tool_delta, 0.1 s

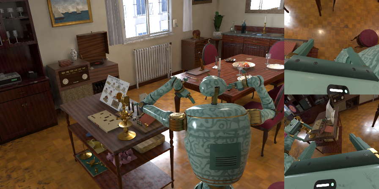R 590 665 1670, -75 35 56, 63 14 76, 110. L 296 734 1642, 50 79 35, 49 6 -87, 110. Base. Camera 1814, -3 38 92, 100 7 0

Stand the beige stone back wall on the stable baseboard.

R501498501500500500500 L498500498500500500500 B505492492
